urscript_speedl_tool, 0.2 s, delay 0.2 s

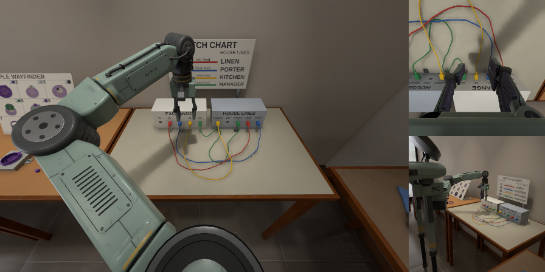R -74 367 496, 0 100 1, -100 0 -1, 50. Base. Head 0 45. Camera 551, 0 70 71, 100 0 0

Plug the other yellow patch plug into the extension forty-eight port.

speedl(in_tool([0.006, 0.001, -0.002, 0.00, 0.00, 0.00]), a=5)
rq_move(106)
set_base([0.000, 0.000, 0.00])
set_head([0.00, 0.00])
